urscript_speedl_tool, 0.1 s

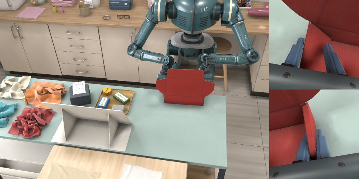R 111 1242 1346, -11 75 -65, -99 0 16, 9. L 319 1214 1310, -11 74 -66, -99 -1 16, 39. Base. Camera 1273, -4 66 75, 100 6 0

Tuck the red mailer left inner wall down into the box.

speedl(in_tool([0.000, 0.000, 0.000, 0.00, 0.00, 0.00]), a=5) # right
rq_move(237) # right
speedl(in_tool([-0.047, -0.019, 0.049, -0.01, -0.02, 0.01]), a=5) # left
rq_move(196) # left
set_base([0.000, 0.000, 0.00])
